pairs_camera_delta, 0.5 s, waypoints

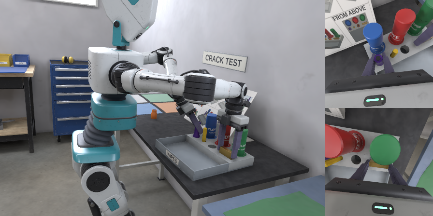R 267 178 1004, -8 96 27, 48 27 -83, 70. L 181 105 1176, 50 80 33, 17 29 -94, 25. Base. Camera 489, 8 -96 -28

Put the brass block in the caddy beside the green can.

R: position x=-1 y=+2 z=+1 grip=-6 | L: position x=+1 y=+0 z=+0 rotation rx=-0.3 ry=+0.1 rz=+0.0 grip=-6 | base forward=-1 left=+0 turn_left=+0.0
